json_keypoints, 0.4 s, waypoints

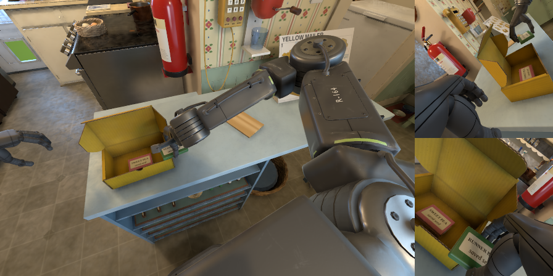R 469 -85 909, 0 13 -99, 100 -2 0, 50, tips 12 8 104, 18 70 105, 3 70 105, -10 71 102, -23 69 92. L 587 260 953, 3 -25 -97, -40 89 -24, 45, tips 13 -10 104, 18 -68 105, 4 -68 105, -10 -69 102, -23 -70 91. Base. Head -28 50. Camera 141 -36 1345, 55 -30 -78, -47 -88 1
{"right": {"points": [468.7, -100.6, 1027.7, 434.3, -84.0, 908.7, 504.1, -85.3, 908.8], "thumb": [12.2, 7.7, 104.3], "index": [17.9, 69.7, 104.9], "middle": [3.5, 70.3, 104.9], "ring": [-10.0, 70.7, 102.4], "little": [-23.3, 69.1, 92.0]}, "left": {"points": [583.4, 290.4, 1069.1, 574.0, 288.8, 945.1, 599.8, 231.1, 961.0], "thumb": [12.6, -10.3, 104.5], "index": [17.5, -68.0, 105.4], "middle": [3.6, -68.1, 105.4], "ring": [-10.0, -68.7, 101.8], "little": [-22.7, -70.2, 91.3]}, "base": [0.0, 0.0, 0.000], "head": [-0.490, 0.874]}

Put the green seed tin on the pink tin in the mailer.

{"right": {"points": [521.9, 17.4, 1019.7, 495.6, 36.2, 900.9, 550.6, 31.0, 900.8], "thumb": [13.2, 30.7, 100.3], "index": [17.7, 57.5, 103.5], "middle": [3.6, 63.0, 103.8], "ring": [-10.4, 67.0, 101.8], "little": [-23.4, 67.9, 91.8]}, "left": {"points": [583.4, 291.6, 1068.9, 574.0, 290.0, 944.9, 599.9, 231.9, 961.0], "thumb": [12.7, -9.9, 104.5], "index": [17.5, -68.4, 105.8], "middle": [3.6, -67.6, 104.9], "ring": [-10.0, -69.3, 101.8], "little": [-22.8, -70.2, 91.3]}}
